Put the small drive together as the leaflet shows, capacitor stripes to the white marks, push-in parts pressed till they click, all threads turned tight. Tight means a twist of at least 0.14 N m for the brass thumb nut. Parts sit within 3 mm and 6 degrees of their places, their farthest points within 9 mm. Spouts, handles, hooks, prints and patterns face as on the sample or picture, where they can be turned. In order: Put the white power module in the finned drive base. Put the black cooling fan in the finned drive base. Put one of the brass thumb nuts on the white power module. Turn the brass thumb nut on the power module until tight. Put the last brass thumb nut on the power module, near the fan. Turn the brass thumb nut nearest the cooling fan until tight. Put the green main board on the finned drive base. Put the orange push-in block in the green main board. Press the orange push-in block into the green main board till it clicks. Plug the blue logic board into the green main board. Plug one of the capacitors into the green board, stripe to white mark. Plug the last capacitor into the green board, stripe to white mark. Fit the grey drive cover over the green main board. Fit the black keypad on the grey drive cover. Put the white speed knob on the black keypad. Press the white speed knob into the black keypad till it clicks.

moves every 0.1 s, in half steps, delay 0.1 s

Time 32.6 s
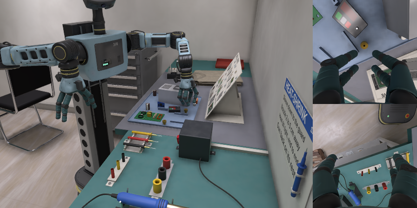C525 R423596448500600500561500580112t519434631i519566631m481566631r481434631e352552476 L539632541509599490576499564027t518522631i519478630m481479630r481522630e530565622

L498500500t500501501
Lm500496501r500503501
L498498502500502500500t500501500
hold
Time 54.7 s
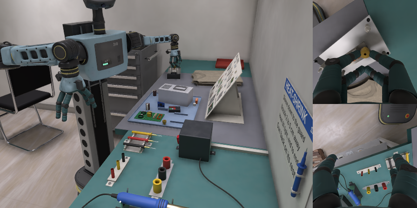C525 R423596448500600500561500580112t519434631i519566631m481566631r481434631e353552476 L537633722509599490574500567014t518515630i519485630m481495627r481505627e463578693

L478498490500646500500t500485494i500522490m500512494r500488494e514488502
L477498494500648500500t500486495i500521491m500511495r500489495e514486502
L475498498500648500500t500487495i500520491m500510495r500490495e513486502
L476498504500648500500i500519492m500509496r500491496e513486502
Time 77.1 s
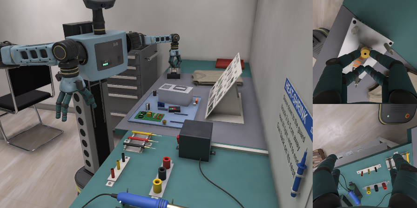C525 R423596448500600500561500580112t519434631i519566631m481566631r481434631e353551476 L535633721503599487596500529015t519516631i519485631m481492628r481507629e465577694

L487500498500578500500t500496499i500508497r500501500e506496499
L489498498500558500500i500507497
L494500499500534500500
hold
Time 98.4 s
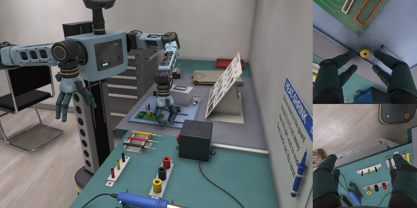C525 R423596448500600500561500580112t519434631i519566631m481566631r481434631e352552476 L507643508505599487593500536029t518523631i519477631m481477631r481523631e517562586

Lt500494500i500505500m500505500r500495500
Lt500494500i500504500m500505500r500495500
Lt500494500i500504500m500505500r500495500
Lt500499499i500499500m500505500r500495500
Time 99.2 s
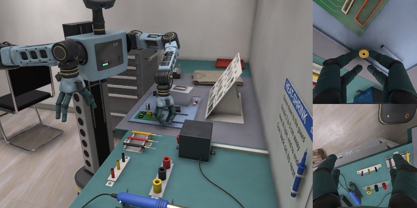C525 R423596448500600500561500580112t519434631i519566631m481566631r481434631e352552476 L507643508505599487593500536019t518516631i519480631m481488631r481513631e517562586

Lt500501500m500505500r500495500
Lm500505500r500495500
Lt501500500i500502499m500501499r500499499
Lt500487495i500520492m500517490r500483490
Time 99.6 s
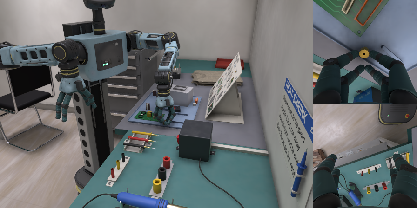C525 R423596448500600500561500580112t519434631i519566631m481566631r481434631e352552476 L507643508505599487593500536020t518517631i519481631m481493631r481507631e517562586

Lt500476488i500535480m500532477r500468477
Lt500470482i500543470m500539466r500461466
Lt500472483m500538467r500462467
Lt500473484r500463468
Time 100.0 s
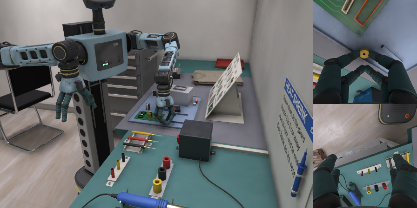C525 R423596448500600500561500580112t519434631i519566631m481566631r481434631e352552476 L507643508505599487593500536013t518513629i519484630m481495630r481505629e517562586

Lt500474485
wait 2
L501476504
L506452511500496500500e504468510
L518426533500482500500
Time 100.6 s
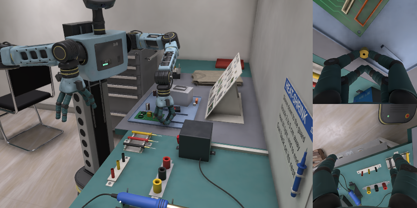C525 R423596448500600500561500580112t519434631i519566631m481566631r481434631e352552476 L507642508505599487593500536013t518513629i519484630m481496630r481505629e518560587

L533414561500466500500
L548414589500450500500
L559424610500438500500
L564436623500430500500e531452610
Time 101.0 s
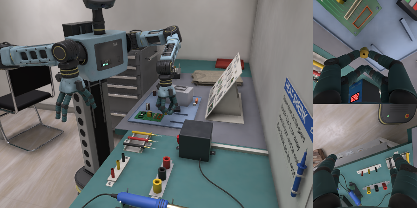C525 R423596447500600500561500580112t519434631i519566631m481566631r481434631e352552476 L511631515507599487587500549013t518513629i519484630m481496630r481505629e521553594

L563446631502424502500e524456616
L560454636502422502500e516462617
L558460638502420502500e511474620
L557468640502420500500e503480625
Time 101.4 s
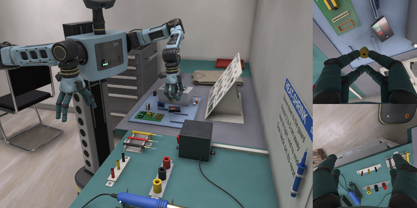C525 R423596448500600500561500580112t519434631i519566631m481566631r481434631e352552476 L522621534511599490562501578013t518513629i519484630m481496630r481505629e526545613

L553472643502418500500e497490624
L549474646502416500500e489496624
L548476648502416502500e483508625
L544480649502416502500e478528630
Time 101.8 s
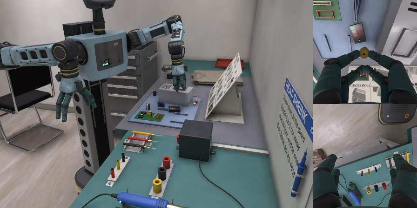C525 R423596448500600500561500580112t519434631i519566631m481566631r481434631e352552476 L532616559514599497518501598013t518513629i519484630m481496630r481505629e525543638

L538482650502416502500e473546624
L534486650502414500500e463554626
L530486651502414500500
L526488654502412500500
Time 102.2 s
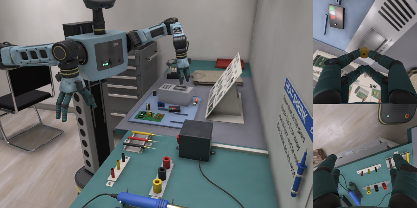C525 R423596448500600500561500580112t519434631i519566631m481566631r481434631e352552476 L538613582513599503473501596013t518513629i519484630m481496630r481505629e520551658

L523490654502412500500
L517494655502412502500
L512496654502412502500
L508498655502414502500
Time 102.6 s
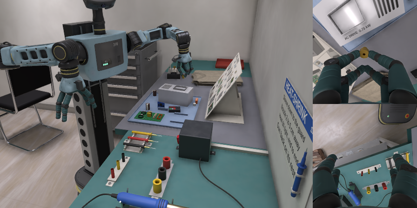C525 R423596448500600500561500580112t519434631i519566631m481566631r481434631e352552476 L542612603511599507437501577013t518513629i519484630m481496630r481505629e512560672

L504498655504414501500
L501500656504414501500e412556556
L495502657504412501500e409534550
L491504658504412499500t500474486i500542469e403512549
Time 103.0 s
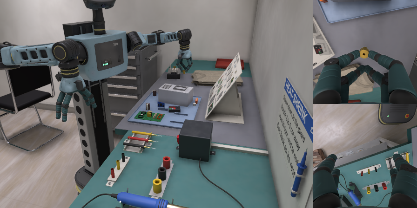C525 R423596448500600500561500580112t519434631i519566631m481566631r481434631e353552476 L543611630505599511407500536013t518513629i519484630m481496630r481505629e495574685

Re500494502 L485504659504414499500e402496543
L483506659504414499500e403480539
L478508658504414499500e406468532
L474510657502416502500e407452528
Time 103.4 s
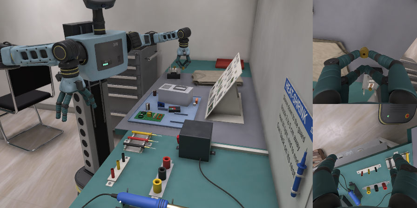C525 R423596448500600500561500580112t519434631i519566631m481566631r481434631e353552476 L542612651499599513400500496013t518513629i519484630m481496630r481505629e484574690

L470512655502416502500e416442521
L466514654502418500500e423442511
L463518652504418499500e432460508
L459524651504420499500e440478504
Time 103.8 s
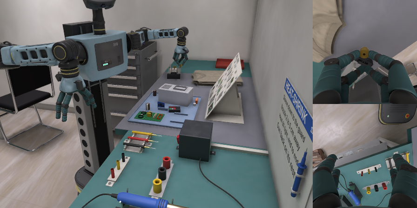C525 R423596448500600500561500580112t519434631i519566631m481566631r481434631e353552476 L538614675493599511412499452013t518513629i519484630m481496630r481505629e470566694

L456532648504422499500e452496502
L455542640502426500500
L457554625502434500500
L465558593502450500500
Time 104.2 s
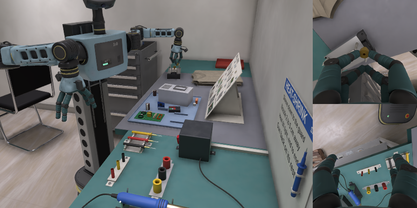C525 R423596448500600500561500580112t519434631i519566631m481566631r481434631e353552476 L532619698489599508440499420013t518513629i519484630m481496630r481505629e462564695

L478558559502470500500
L487542531502484500500
hold
hold
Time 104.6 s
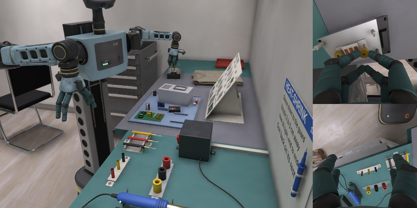C525 R423596448500600500561500580112t519434631i519566631m481566631r481434631e353552476 L528629710487599505459499409013t518513629i519484630m481496630r481505629e460566695

hold
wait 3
L500500498
hold
L498500498
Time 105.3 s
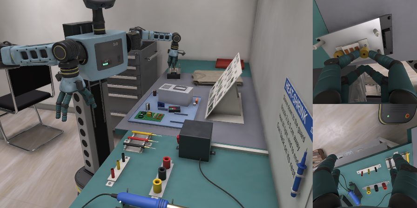C525 R423596448500600500561500580112t519434631i519566631m481566631r481434631e353552476 L528629710487599505460500408013t518513629i519484630m481496630r481505629e460566695

hold
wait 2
L499502496506500501500
L501506492513500502500
L501512492
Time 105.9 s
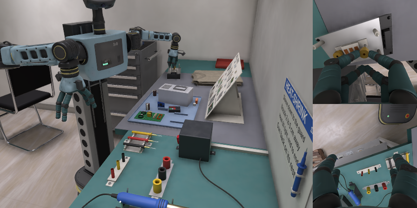C525 R423596448500600500561500580112t519434631i519566631m481566631r481434631e353552476 L527629710487599507460501408013t518513629i519484630m481496630r481505629e460566695

L499516494
L498518498
L498520502502506500500
L501514506500540500500e492502499
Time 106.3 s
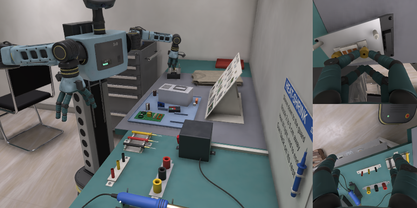C525 R423596448500600500561500580112t519434631i519566631m481566631r481434631e353552476 L528632709486598511460505409013t518513629i519484630m481496630r481505629e460565695

L502510510500578500500e484500499
L504502513500610500500e478498500
L507502515500624500500e473494498
L511502514500630500500t500475486i500542468e475494498
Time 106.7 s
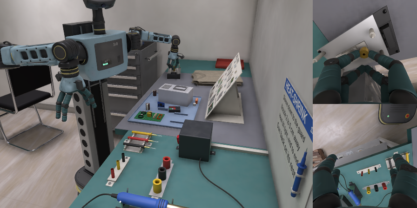C525 R423596448500600500561500580112t519434631i519566631m481566631r481434631e353552476 L528633711492598516428505431013t519513629i519484630m481496630r481505629e457565695

L512500512500630500500e475494498
L515500507500632500500e479498497
L515502506500632500500e481500497
L516502501500632500500e484502499
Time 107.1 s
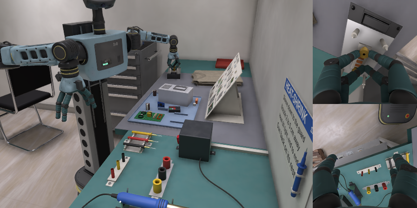C525 R423596448500600500561500580112t519434631i519566631m481566631r481434631e353552476 L531633712504598517400505495013t519513629i519484630m481496630r481505629e454565694

L516500499500630500500e486506498
L515500495502630500500e492506499
L515500493502630500500e494510499
L512500490500632500500e500510500
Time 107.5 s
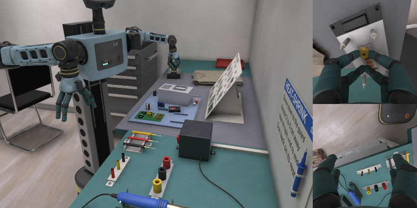C525 R423596448500600500561500580112t519434631i519566631m481566631r481434631e353552476 L534633712513599511416505553013t519513629i519484630m481496630r481505629e452565694

L508500488500626500500e500512500
L505502491500592498500
L501500494
hold
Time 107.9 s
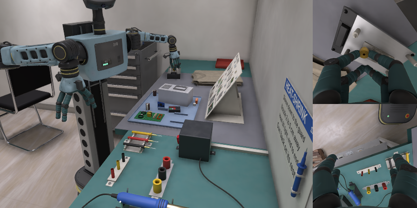C525 R423596448500600500561500580112t519434631i519566631m481566631r481434631e353552476 L536633710518598500471505596013t519513629i519484630m481496630r481505629e452567694

L498500500500506500500
hold
hold
hold
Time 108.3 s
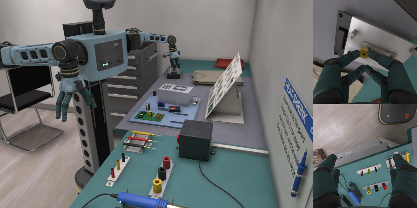C525 R423596448500600500561500580112t519434631i519566631m481566631r481434631e353552476 L536633710518598499476505597014t519513629i519483630m481495630r481505630e452567694

Lt500487494i500525487m500522486r500478486
Lt500501500i500501500m500501500r500499500
Lt500502500i500498500m500498500r500502500
Lt500504500i500496500m500496500r500504500
L498500500t500507501i500494500m500488500r500512500
Lt500508501i500493500m500487500r500513500
Lt500508502i500496501m500489501r500511501
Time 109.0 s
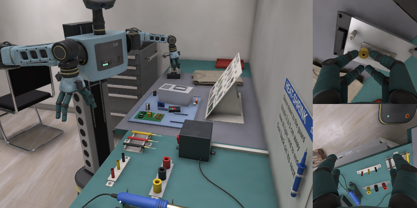C525 R423596448500600500561500580112t519434631i519566631m481566631r481434631e353552476 L536633710518598499476505597022t519517629i519479630m481490630r481510630e452567694

L500500502500494500500t500507502i500501501
L499498506500456502500t500506501i500503500
L496498511503414504500i500503500m500498500
L492498514503378506500t500504501r500501500e513486504
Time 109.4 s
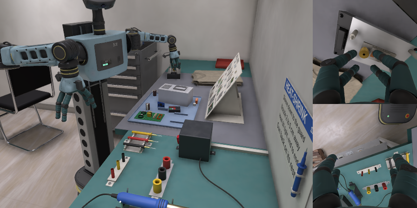C525 R423596448500600500561500580112t519434631i519566631m481566631r481434631e353552476 L536633710517599501466505594032t519525631i519477631m481480631r481521631e453566694

L490496514503362508500t500498500
L486496511501356506500t500495500
L483496509499354506500
L480498503499354504500t500497500e523498502
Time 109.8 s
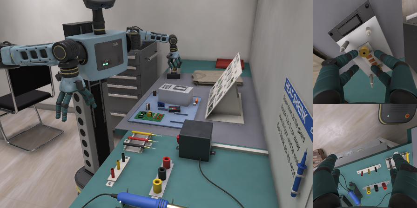C525 R423596448500600500561500580112t519434631i519566631m481566631r481434631e353552476 L534633712508599512412501547029t519524631i519478631m481478631r481521631e456564694

L478498502500354502500
L477500498500356500500
L479500494502356500500
L480502487500356500500e514508502
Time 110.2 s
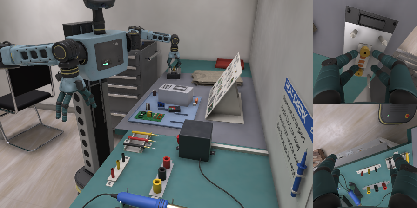C525 R423596448500600500561500580112t519434631i519566631m481566631r481434631e353552476 L531633713498599513402500480028t519522631i519478631m481478631r481521631e458564695

L485504484500362500500t500494500i500505500m500505500r500495500
L490504488500394500500
L494502491500434500500t500494500i500505500
L497500496500468500500t500498500i500502500m500501500r500499500
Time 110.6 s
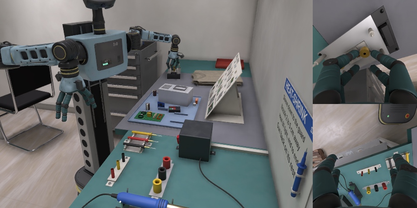C525 R423596448500600500561500580112t519434631i519566631m481566631r481434631e353552476 L528633710489599508446500416019t519517631i519482631m481482631r481518631e460565695

L500500498500494500500t500491496i500513495m500512495r500488495
L503500506500540500500t500484493i500524489m500522490r500478490
L506500511500588500500t500483492i500525487m500523489r500477489
L511498514500624500500t500484493i500524488m500514493r500486493e490496500
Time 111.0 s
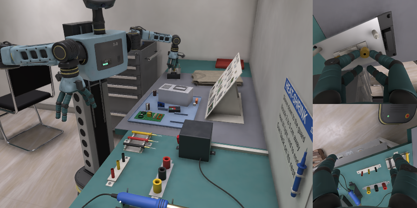C525 R423596448500600500561500580112t519434631i519566631m481566631r481434631e353552476 L528633710489599508444500417014t519515630i519484631m481494626r481506626e460564695

L515498514500642500500t500486495i500521491m500510496r500490496e488500500
L518498511500646500500t500487495i500519492m500508497r500492497
L521498506500648500500t500488495i500518492m500507497r500493497
L523500502500648500500t500489496i500516494m500505498r500495498
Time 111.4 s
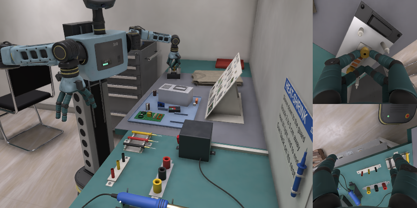C525 R423596448500600500561500580112t519434631i519566631m481566631r481434631e353552476 L531633712497599513403500477014t519515631i519485630m481494627r481506627e458564695

L522498498500648500500t500490497i500514495m500503499r500497499e484504499
L521498492500646498500t500491497i500513495m500502499r500498499
L518498489500646498500t500492497i500512495m500502499r500498499
L513500483500646498500t500493498i500511497m500501500r500500499
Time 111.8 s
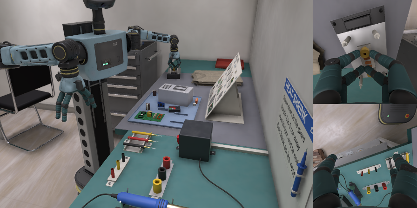C525 R423596448500600500561500580112t519434631i519566631m481566631r481434631e353552476 L534633712506599512411500545015t519515631i519484631m481493628r481506628e456564694

L509500482500640500500i500510497m500499500r500501500e492508501
L506500485500604500500t500494498i500509497e494510499
Li500509497m500498501r500501501
Li500508497
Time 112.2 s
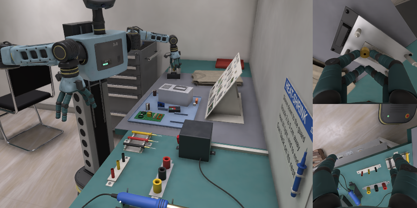C525 R423596448500600500561500580112t519434631i519566631m481566631r481434631e353552476 L536633709513599504470500595015t519516631i519484631m481492628r481508628e455565694

L500500498500508500500r500501501
Lt500495498m500499500
Li500507497m500499500r500501500
Lr500501500
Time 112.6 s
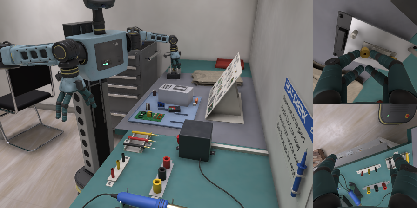C525 R423596448500600500561500580112t519434631i519566631m481566631r481434631e353552476 L536633709513599503476500597015t519516631i519484631m481491629r481509629e455565694

L498498498t500497499i500503499
L498496498t500499500i500500501m500501500r500499500
L498494502500476500500t500502500i500498500m500498500r500502500
L497494509500434500500t500504500i500496500m500496500r500504500
L492496514500394500500t500506500i500494500m500492501r500508501
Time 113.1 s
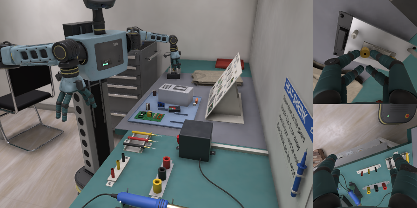C525 R423596448500600500561500580112t519434631i519566631m481566631r481434631e353552476 L536633709513599504466500594020t519518631i519482631m481489629r481511629e455565694

L489498518500368500500t500504500i500496500m500491502r500509502e506494501
L485498517500358500500i500498500m500492502r500508502e508496501
L482500513500356500500e508498501
L479500510502354500500m500497501r500503501e514498502
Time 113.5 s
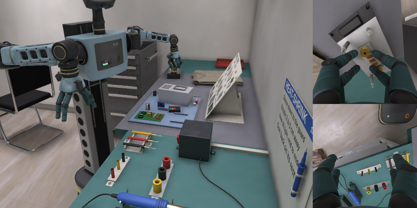C525 R423596448500600500561500580112t519434631i519566631m481566631r481434631e353552476 L534633712507599511412501547028t519522631i519478631m481480631r481520631e456564694

L476500504502354500500
L478498500502354500500
L477498496500354500500m500499500r500501500
L480500491500356500500e516506501
